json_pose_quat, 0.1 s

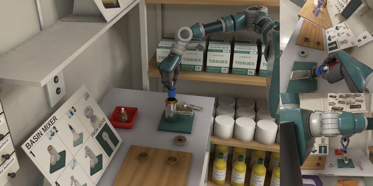R 472 -280 1077, -1 1 -100, 45 89 1, 16, tips 15 29 124, 25 61 126, 7 60 125, -10 43 55, -22 42 51. Base. Camera 209 979 1753, 27 -83 -48, -96 -28 -5
{"arm": {"position": [0.472, -0.280, 1.077], "rotation": [0.004, -0.231, -0.973, -0.004], "gripper": 0.016, "thumb": [0.015, 0.029, 0.124], "index": [0.025, 0.061, 0.126], "middle": [0.007, 0.060, 0.125], "ring": [-0.010, 0.043, 0.055], "little": [-0.022, 0.042, 0.051]}, "base": [0.000, 0.000, 0.000]}

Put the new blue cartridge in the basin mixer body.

{"arm": {"position": [0.472, -0.280, 1.078], "rotation": [0.004, -0.238, -0.971, -0.006], "gripper": 0.002, "thumb": [0.017, 0.050, 0.118], "index": [0.022, 0.048, 0.121], "middle": [0.006, 0.051, 0.121], "ring": [-0.010, 0.044, 0.055], "little": [-0.021, 0.042, 0.051]}}
